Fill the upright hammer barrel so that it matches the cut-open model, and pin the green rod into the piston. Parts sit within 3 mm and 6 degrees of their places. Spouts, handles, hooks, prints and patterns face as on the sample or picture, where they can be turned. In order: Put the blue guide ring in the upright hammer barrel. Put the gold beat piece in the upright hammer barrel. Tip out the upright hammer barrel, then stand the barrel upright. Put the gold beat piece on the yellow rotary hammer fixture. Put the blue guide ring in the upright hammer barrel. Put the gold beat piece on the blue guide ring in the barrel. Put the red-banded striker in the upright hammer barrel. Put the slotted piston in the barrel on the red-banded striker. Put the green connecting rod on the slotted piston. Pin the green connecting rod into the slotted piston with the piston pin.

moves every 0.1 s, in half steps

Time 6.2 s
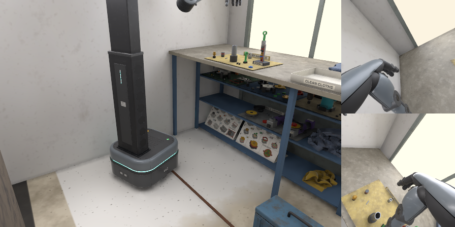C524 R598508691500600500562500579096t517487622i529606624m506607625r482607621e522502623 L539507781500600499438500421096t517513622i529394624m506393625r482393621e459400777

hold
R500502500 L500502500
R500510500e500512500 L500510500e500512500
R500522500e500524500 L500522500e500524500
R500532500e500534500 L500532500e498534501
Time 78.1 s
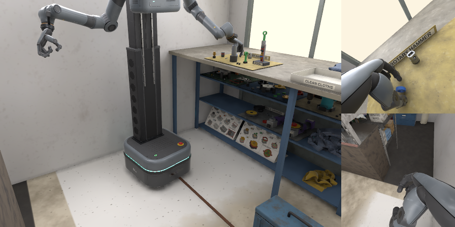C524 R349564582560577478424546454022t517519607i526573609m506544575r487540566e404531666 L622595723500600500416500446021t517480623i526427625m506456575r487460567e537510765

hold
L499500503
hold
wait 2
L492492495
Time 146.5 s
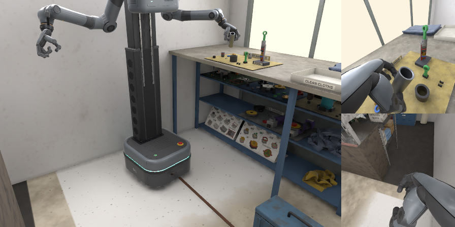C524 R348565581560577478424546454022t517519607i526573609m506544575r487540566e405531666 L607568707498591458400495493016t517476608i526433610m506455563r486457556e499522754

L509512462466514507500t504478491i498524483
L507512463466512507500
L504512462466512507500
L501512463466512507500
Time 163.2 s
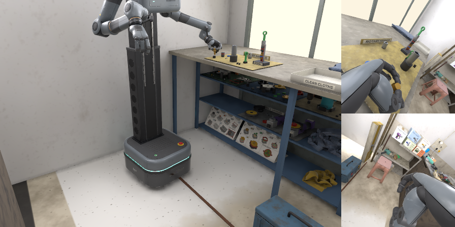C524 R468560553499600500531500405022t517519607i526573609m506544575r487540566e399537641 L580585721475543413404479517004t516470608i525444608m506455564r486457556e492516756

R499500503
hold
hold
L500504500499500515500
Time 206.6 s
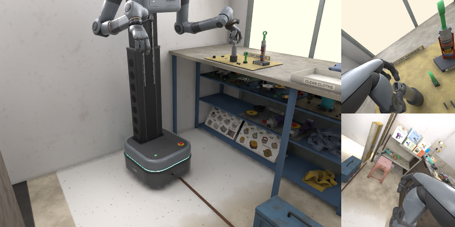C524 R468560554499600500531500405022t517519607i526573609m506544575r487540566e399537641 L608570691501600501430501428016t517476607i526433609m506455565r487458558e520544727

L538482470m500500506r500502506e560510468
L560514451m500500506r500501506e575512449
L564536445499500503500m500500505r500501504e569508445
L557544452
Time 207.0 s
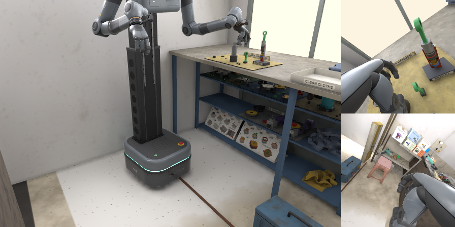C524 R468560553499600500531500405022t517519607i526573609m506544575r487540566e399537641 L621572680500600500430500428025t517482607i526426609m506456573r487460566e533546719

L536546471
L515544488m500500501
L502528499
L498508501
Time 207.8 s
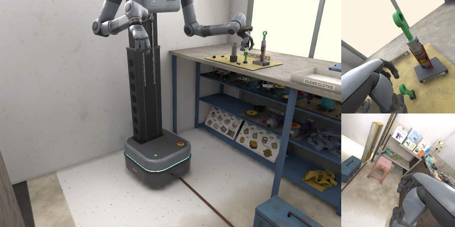C524 R468560553499600500531501405022t517519607i526573609m506544575r487540566e399537641 L625579677500600500430500428025t517482607i526426609m506456575r487460566e536546715

L500516504t500495500i500505500
L498530505
L497530503i500505500
L499522503t500498500i500505500
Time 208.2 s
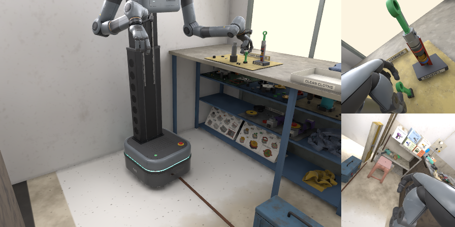C524 R468560554499600500531500405022t517519607i526573609m506544575r487540566e399537641 L625584677500600500430500428018t517478607i526431609m506456575r487460566e535546715

L499512503t500498500i500505500
L499504503t500498500i500505500
Lt500497500i500505500
Lt500497500i500505500
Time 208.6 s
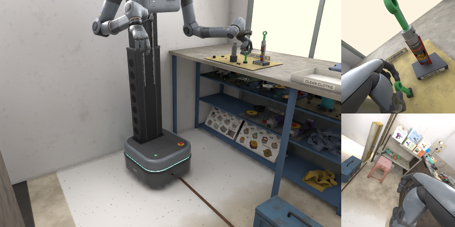C524 R468560553499600500531500405022t517519607i526573609m506544575r487540566e399537641 L625585677500600500430500428012t517475608i525437610m506456575r487460566e535546715

Lt500500499i500501499
Lt500498499i500503498m500500498r500500499
Lm500500497r500500497
Lt501496499i500504498
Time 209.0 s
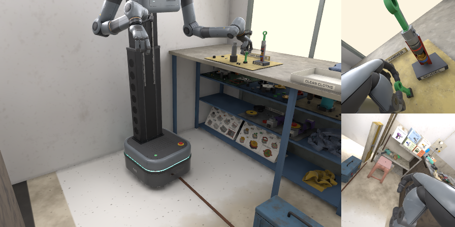C524 R468560553499600500531500405022t517519607i526573609m506544575r487540566e399537641 L625585677500600500430500428011t517474607i525437609m506456572r487460564e535546715

Lm500500497r500500497
Li500505498m500500497r500500497
L499498503t500498499m500500497
L499482503m500500497r500500497
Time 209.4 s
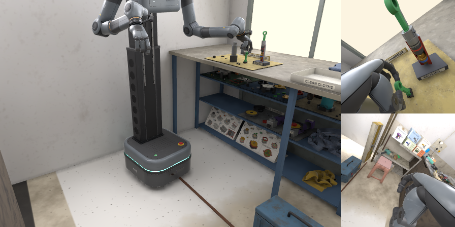C524 R468560553499600500531500405022t517519607i526573609m506544575r487540566e399537641 L625585677500600500430500428010t517473607i525437609m506456569r487460561e535546715

L498462505497500499500
L493440516492500495500m500500497r500499498e499498513
L485426527486500492500e487496527
L475420535484502491500
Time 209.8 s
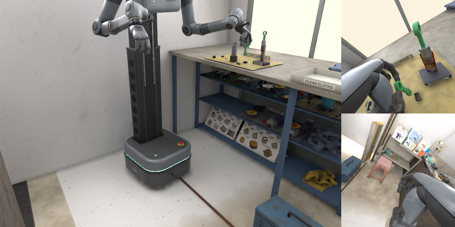C524 R468560553499600500532501405022t517519607i526573609m506544575r487540566e399537641 L623570681504600493430498429010t517473607i525437609m506456566r487459559e533546719

L467420541483502489500r500499499
L459424544486500491500
L453430544488500492500e463492532
L451442540e471486541
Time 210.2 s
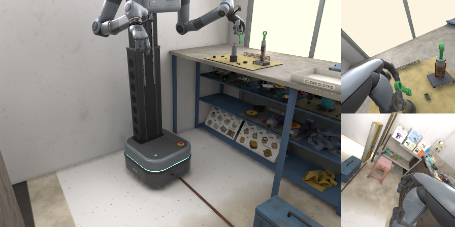C524 R468561553499600500531501405022t517519607i526573609m506544575r487540566e399537641 L615555688511598483429496429010t517473607i525437609m506456566r487458558e523544726

L452460538497500499500e477486535
L464486529e480486531
L478508519e483488524
L489512511
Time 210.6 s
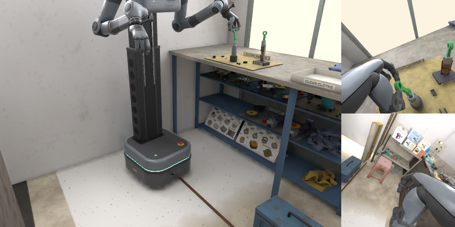C524 R468560554499600500531500405022t517519607i526573609m506544575r487540566e399537641 L607550694512598482429496430010t517473607i525437609m506456566r487458558e516541734

hold
hold
hold
L500506500500496500500
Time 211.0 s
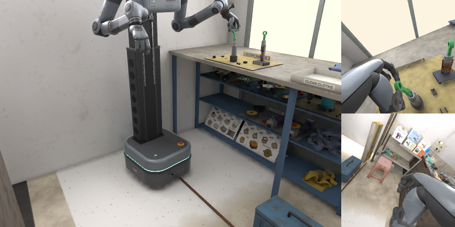C524 R468560553499600500531501405022t517519607i526573609m506544575r487540566e399537641 L606551694512598482429496429010t517473607i525437609m506456566r487458558e515540735

L499510498498494501500
L499510498498496501500
L498508501
L497506503
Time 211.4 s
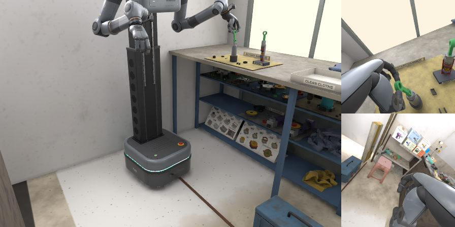C524 R468561553499600500531501405022t517519607i526573609m506544575r487540566e399537641 L606553694512598482431495427010t517473607i525437609m506456566r487458558e515541734

L496504506503500501500
L500504500508500505500
L504504494514500508500
L505504496511500506500
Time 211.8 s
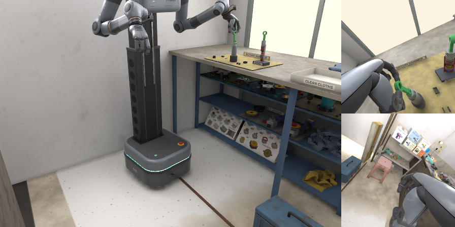C524 R468560554499600500531500405022t517519607i526573609m506544575r487540566e399537641 L607553693508599489432497427010t517473607i525437609m506456566r487458558e519542733

L502502499
R499500503
hold
hold
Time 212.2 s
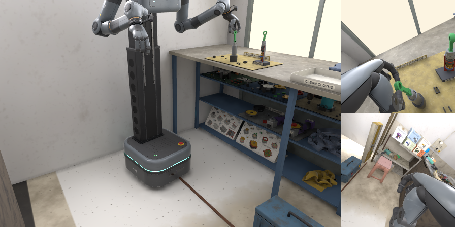C524 R468560553499600500531500405022t517519607i526573609m506544575r487540566e399537641 L607553693507599490432497427010t517473607i525437609m506456566r487458558e520542732

hold
L504504494511500506500
L508508488520500514500
L507512491517500511500
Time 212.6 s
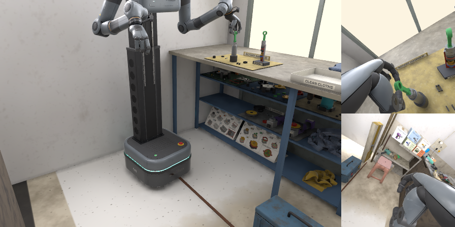C524 R468560554499600500531500405022t517519607i526573609m506544575r487540566e399537641 L607554692502600497432499427010t517473608i525437609m506456566r487458558e526543730

L503516497508500505500
L501514502
L497510503e507500502
L497508503
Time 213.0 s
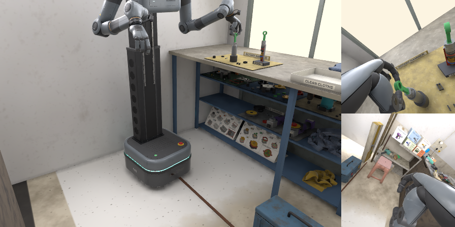C524 R468560554499600500531500405022t517519607i526573609m506544575r487540566e399537641 L608557691500600501432501427010t517473607i525437609m506456566r487458558e528543730

hold
hold
L501502502i500504499
Lt500499500i500501500
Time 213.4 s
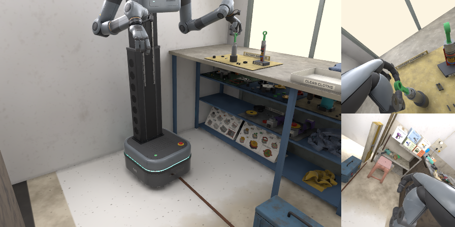C524 R468560553499600500531501405022t517519607i526573609m506544575r487540566e399537641 L608557691500600501432501427010t517473607i525437609m506456566r487458558e528543730

Lt500501500i500499500
L499502503t500502500
Lt500503500i500499499
L499498503t500503500i500498500
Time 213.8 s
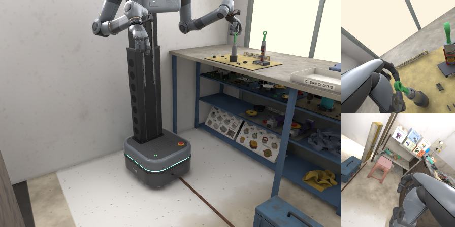C524 R468560553499600500531500405022t517519607i526573609m506544575r487540566e399537641 L608557691500600501432501427013t517475607i526435609m506456566r487458558e528543730

L500478504500502500500t500505501i500496500
L498462511498506501500t500503500i500495500m500500502r500501502e497510471
L493488533496518500500t501500500m500501505r500501505e457504495
L488524552495528498500m500500506r500501505
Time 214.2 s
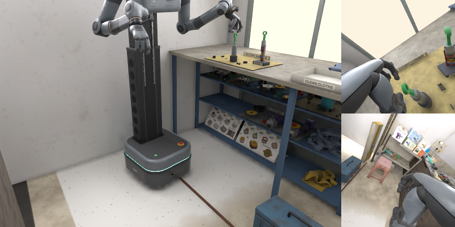C524 R468561553499600500531501405022t517519607i526573609m506544575r487540566e399537641 L607554696500600499425499434018t517478608i526430609m506457569r487459561e524543729

L487546561495534498500m500500506r500501506
L488556558492534497500m500500504
L490562551490534497500m500500503r500500503e432446567
L492566546491534499500e447444562
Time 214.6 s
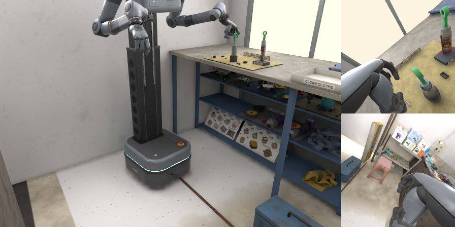C524 R468560554499600500531500405022t517519607i526573609m506544575r487540566e399537641 L605564706501600494412498453018t518477608i526430609m506456574r487460566e506533743

L493570542492534501500
L494572539492534501500
L494574534491536499500
L495574530491534499500
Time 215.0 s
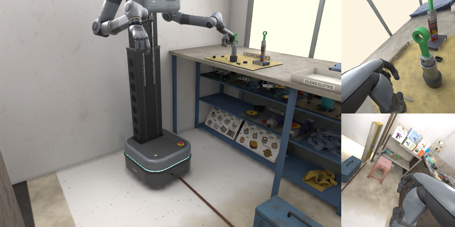C524 R468560553499600500531501405022t517519607i526573609m506544575r487540566e399537640 L603581714498599488402495482018t518477608i526430609m506456575r487460566e498523752

L496572523492532501500
L498568516493530503500
L498558511494522502500
L500546506496514501500
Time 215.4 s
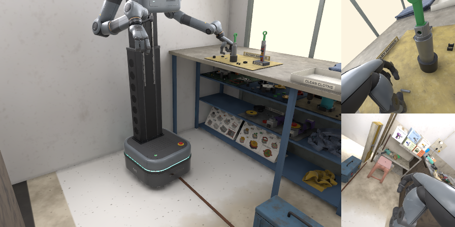C524 R468560554499600500531500405022t517519607i526573609m506544575r487540566e399537640 L603594717493599484400493501018t518477608i526430609m506456575r487460566e501518758

L499526503498508501500
hold
L499502503
hold
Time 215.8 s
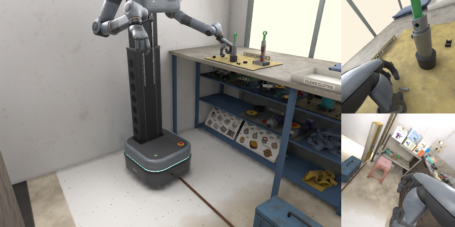C524 R468560553499600500531500405022t517519607i526573609m506544575r487540566e399537640 L603596717493598484400493504018t518477608i526430609m506456575r487460566e503518759

Lt500497500i500503500
L498510501499500498500t500495500i500505500
L498520501
L497520503i500505500
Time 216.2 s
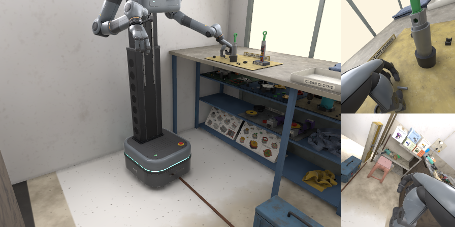C524 R468560553499600500531500405022t517519607i526573609m506544575r487540566e399537640 L603599717493598484400494504011t518473608i526434609m506456575r487460566e502519758

L499514503i500505500
Lt500499500i500505500
Lt500498500i500505500
Lt500497500i500505500
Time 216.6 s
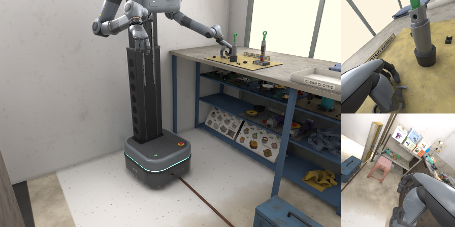C524 R468560553499600500531500405022t517519607i526573609m506544575r487540566e399537640 L603600717494598484400494504006t518471608i525441609m506456575r487460566e502520757

Lt500496500i500505500
Li500505500
Lt500496500i500505500
R501500502 Lt500496500i500505500
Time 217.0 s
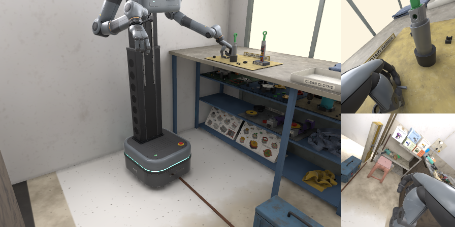C524 R468560553499600500531500405022t517519607i526573609m506544575r487540566e399537641 L603600717494598484400494504000t518467608i524447609m506456575r487460566e502520757

Lt500496500
Lt499500500i500501500
Lt500498498i500502498m500500499r500500499
Lt501497498i500503497m500500497r500500497
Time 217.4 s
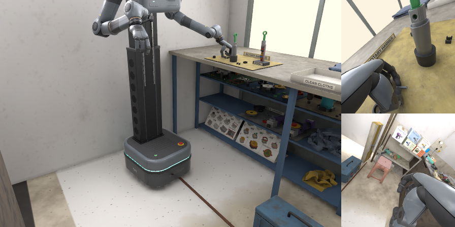C524 R468560553499600500531501405022t517519607i526573609m506544575r487540566e400537640 L603600717493598484400494504000t517466607i524448609m506456574r487460566e502520757

Lt501497498
Lt501496499i500504498m500500497r500500497
Lm500500497r500500497
L498500501t500498500i500503499m500500497r500500497
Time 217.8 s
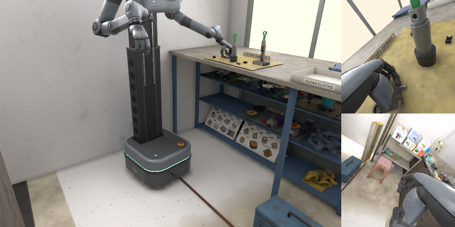C524 R468560553499600500531500405022t517519607i526573609m506544575r487540566e400537640 L603600717494598484400494504000t518465607i524448609m506456570r487460562e502520757

L498488501500496500500m500500497r500499498
L501474502500490500500
L500466500500482500500
L496464501500472500500
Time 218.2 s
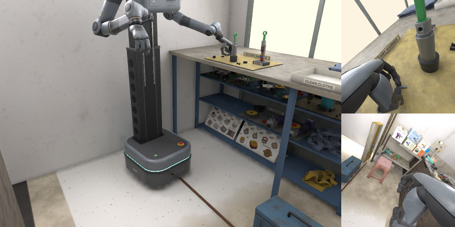C524 R468560553499600500531500405022t517519607i526573609m506544575r487540566e400537640 L603594717495598483400494493000t517465608i524449609m506456568r487459560e500521755

L495462498499466498500e475520469
L494460496499464498500e486512480
L493460492500462500500e494512485
L492462490500462500500m500500501e503510492
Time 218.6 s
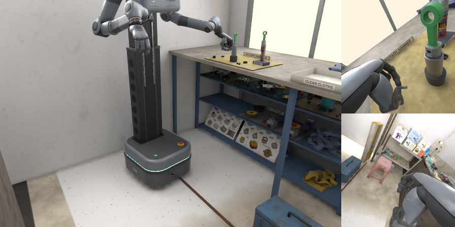C524 R468560553499600500531500405022t517519607i526573609m506544575r487540566e400537640 L602586715500598482405495469000t517465608i524449609m506456568r487459560e494523750

L493462488500462500500t501497499i500503498e514506503
L492462484498464501500i500504498m500500499r500500499e518510497
L493464481498464501500t501496498e526516494
L493468477500464500500m500499498r500499498e532526488
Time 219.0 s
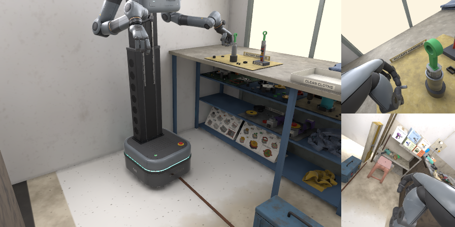C524 R468560553499600500531500405022t517519607i526573609m506544575r487540566e400537640 L600577712505598482418494443000t517465608i524449609m506456567r487459560e497524750

L498470473500464500500i500504497m500499498e533540470
L500476468500462500500e543544466
L504484466500466500500e556538474
L507490469500470500500e555538470
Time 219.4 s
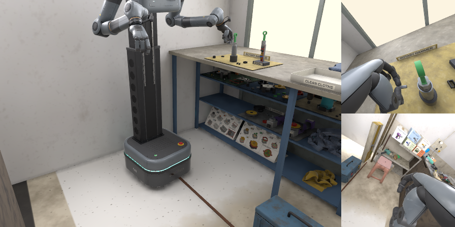C524 R468560553499600500531501405022t517519607i526573609m506544575r487540566e400537640 L601571704511598485439495421000t517465607i524449609m506455565r487458558e504532745

L511496472500478500500t501497499i500504498
L512500476500486500500t501498500i500503499m500501501r500500501
L508500486m500501502r500501502
Li500503498
